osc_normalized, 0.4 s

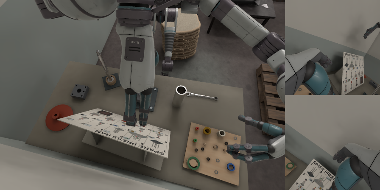R 832 43 444, 0 0 -100, 100 0 0, 119, tips 21 -14 152, 30 130 154, 6 130 155. L 834 377 218, -29 -82 -49, -89 42 -18, 119, tips 21 14 152, 30 -130 154, 6 -130 154. Base. Camera 999 88 789, -42 -13 -90, -16 98 -6

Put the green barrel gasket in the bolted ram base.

[0.000, 0.000, 0.000, 0.000, 0.000, 0.000, -1.00, 0.000, 0.000, 0.000, 0.000, 0.000, 0.000, 0.000, 0.000, 0.000, 0.141, -0.112, 0.002, -0.021, -0.017, -0.008, -1.00, 0.000, 0.000, 0.000, 0.000, 0.000, 0.000, 0.000, 0.000, 0.000, 0.000, 0.000, 0.000]
